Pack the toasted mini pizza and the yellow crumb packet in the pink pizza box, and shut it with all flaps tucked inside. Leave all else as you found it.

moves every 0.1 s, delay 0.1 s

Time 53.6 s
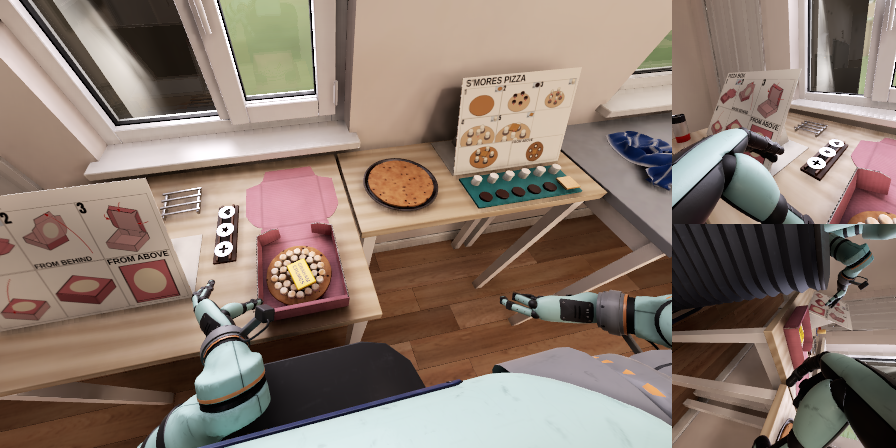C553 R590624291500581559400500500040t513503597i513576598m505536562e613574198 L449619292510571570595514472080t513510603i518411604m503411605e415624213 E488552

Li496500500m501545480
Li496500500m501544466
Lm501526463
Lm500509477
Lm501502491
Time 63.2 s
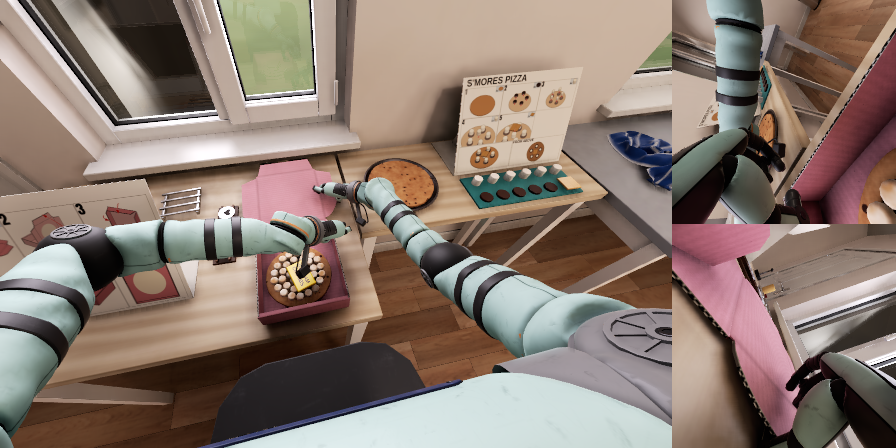C553 R490653386466580550412455513024t514514591i514565592m505536563e548605298 L494639338492591542407508465018t514482591i514439592m505462558e410577288 E488552

Rt501500499 L474496513500504502500t500516512i500483513m500501503
L474496512499505503500t502518509i500487508
L475497512499505503500t501513503m500500501
Rt502500500 L474497512499504502500t499507500i500496499
L475497511499504502500t498503499
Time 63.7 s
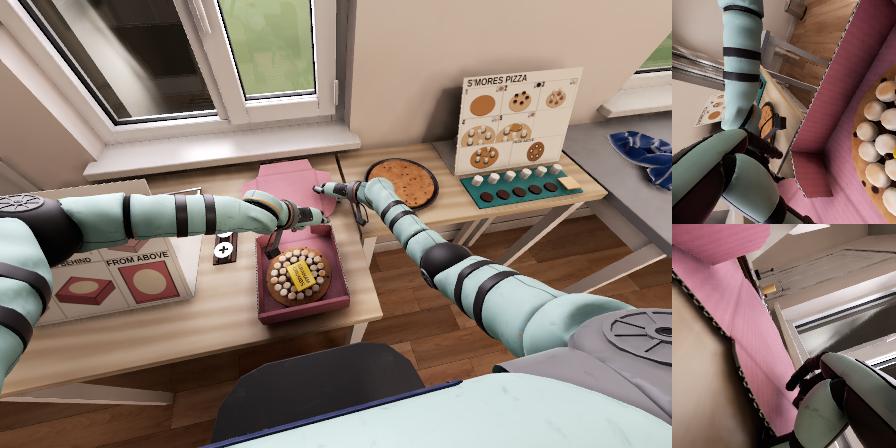C553 R490653386466580550412455513024t515514590i514565592m505536563e549605298 L480637346492591542404504473056t514508604i513414605m505464562e405565290 E488552

L477501511499504502500
Rt503500500 L480505510500504502500
Rt502500500 L487510506
L494515502
L498518499
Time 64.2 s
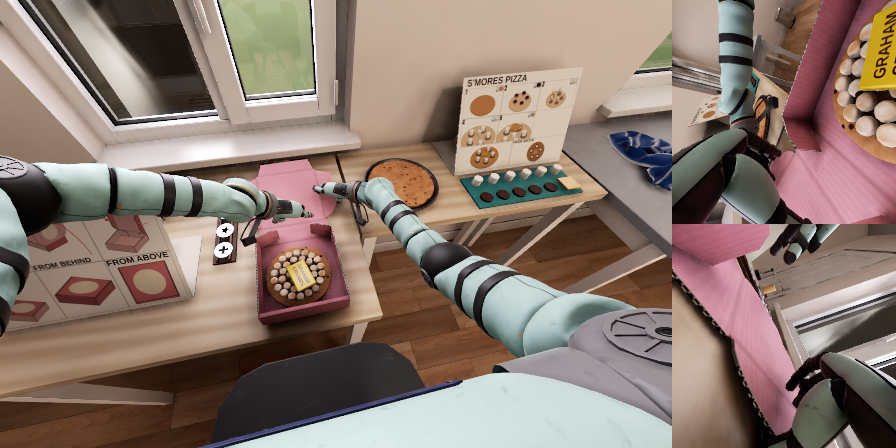C554 R490653386466580550412455513024t515514590i514565592m505536563e549605298 L469640352492590542402501480060t512510603i513411604m505463562e407553292 E488552

L500519497
Rt501500500 L502516494
L503513489501500501500
L503508485502500501500
L502504483503500500500t501500500
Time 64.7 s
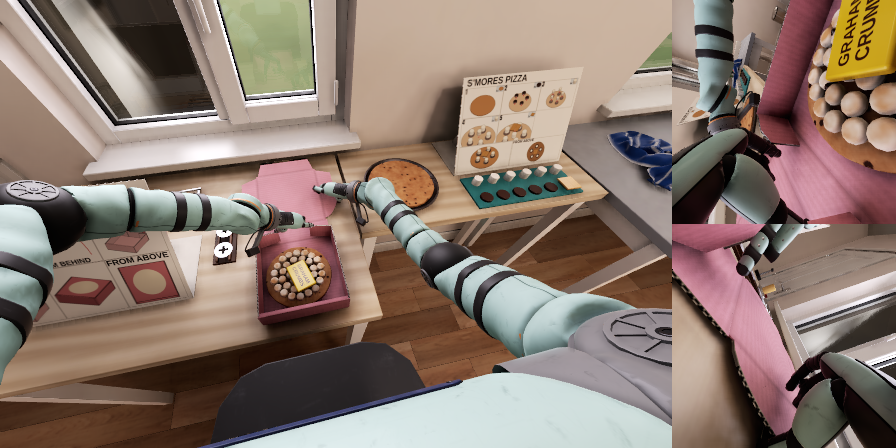C554 R490653386466580550412455513024t515514590i514565592m505536563e549605298 L469649350491590542402500480060t512511603i512411604m505463562e407564291 E488552

L503502482503500500500i501500500
Rt501500500 L503502483503500501500
L503505487503500501500
Rt500501500 L502507492503500500500
L501507496503500500500
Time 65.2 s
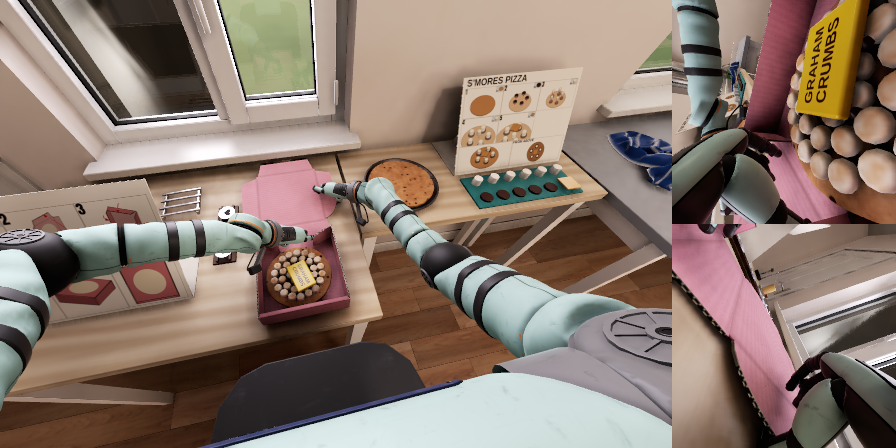C553 R490653386466580550412455513024t515514591i514565592m505536563e549605298 L470652342490588546402500480060t513510603i513411604m505463562e400576283 E488552

L500506498i500499500
hold
Rt500500499 L500502499501500500500
Lt502499499
Rt501500499 Lt503499499
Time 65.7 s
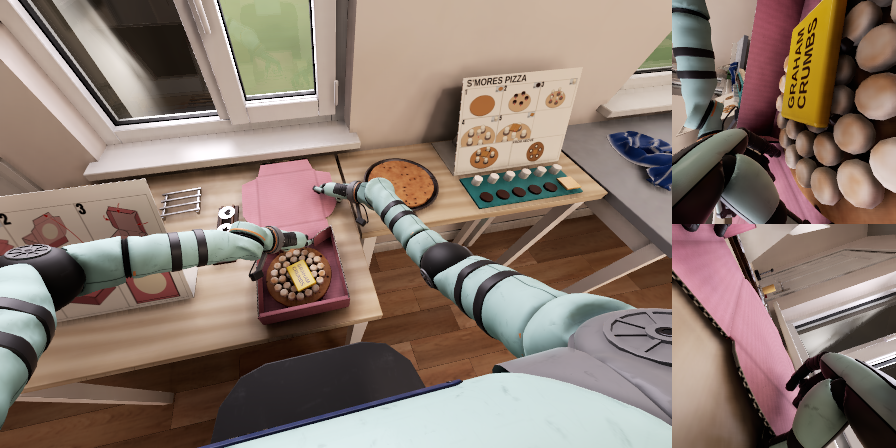C553 R490653386466580550412455513024t515514591i514565592m505536563e548605299 L471654342490587549402500480061t511511603i512411604m505463562e399581281 E488552

Lt504497500
Rt502500500 Lt506495502i502500500
Lt505494502
Rt502500500
Lt505496500
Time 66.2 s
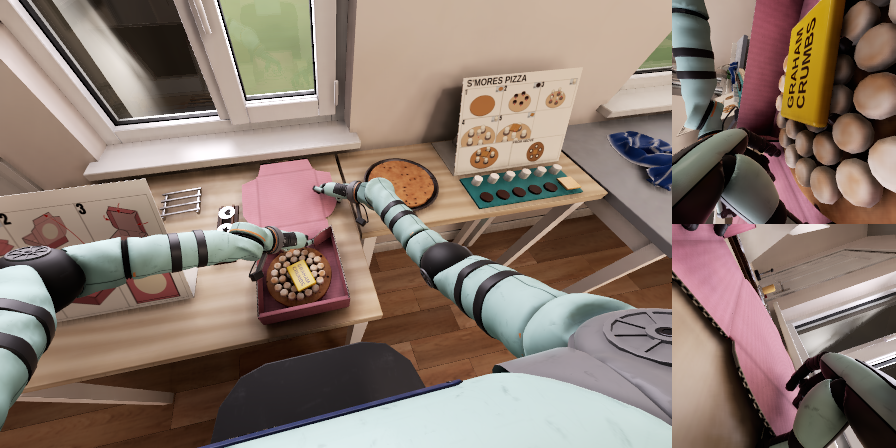C553 R490653386466580550412455513024t515514590i514565592m505536563e549605299 L471654342490586549402500479061t512510602i512410603m505463562e399581281 E488552

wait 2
Li502502501
hold
Lt506497501
Rt502501500 Li502503500
Li502503501
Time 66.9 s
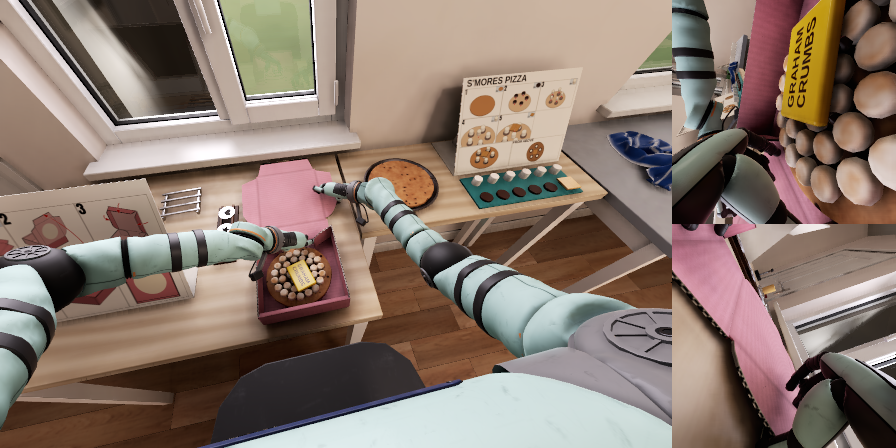C553 R490653386466580550412455513024t516514590i514565592m505536563e549605299 L470654342489586549402500479060t512510602i513410603m505463562e399581281 E488552

Li502504501
Li501506502
Rt501501500 Li501507502
Li501509503
Lt506497501i501510503
Rt500501500 Li502511503
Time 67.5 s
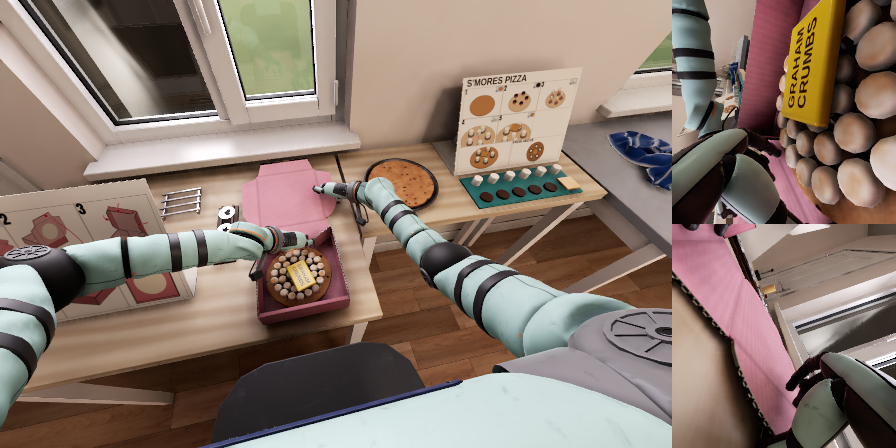C553 R490653386466580550412455513024t516514590i514565592m505536563e549605299 L471654342490586549402500480060t512510602i513411603m505463562e399581281 E488552

Lt507497501i502511503
hold
Li502511502
R499497499501499501500t499500500
R498494498502496502500
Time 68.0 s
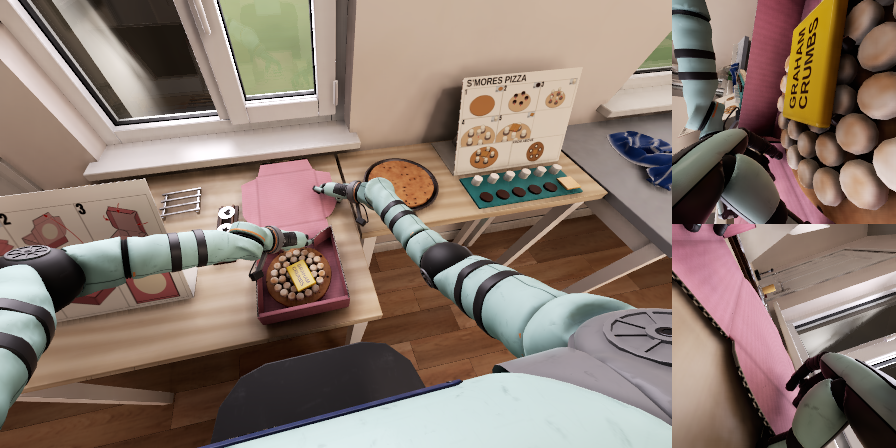C553 R490653386466580550412455513023t516514591i514565592m505536563e548605299 L471654342490586550402501480058t513510603i513415605m505463562e399581281 E488552

R497489498504492503500 Lt506497500i503509502
R496482497507487503500 Li503509502
R496476497509485502500 Lt506497501
R498471497509485501500t499501499 Lt507497501
R499467496509485499500 Lt506496501
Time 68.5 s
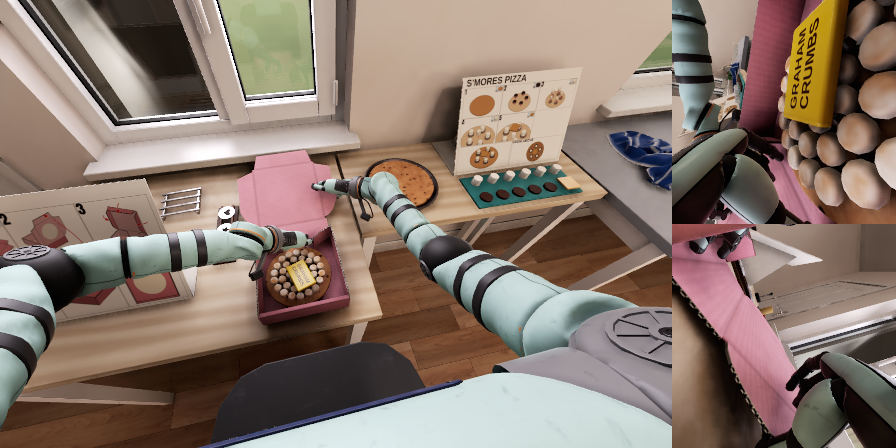C553 R488646385454573550413450493024t515513591i514565592m505536563e548603301 L471654342490586550402501480056t514510603i512418605m505463562e399581281 E488552

R499465495509484497500 Lt505496501
R500463494508484495500 Lt504497500
R501462492505485492500
R501462490504486489500 Lt505497500
R502462489503486488500 Lt506497500
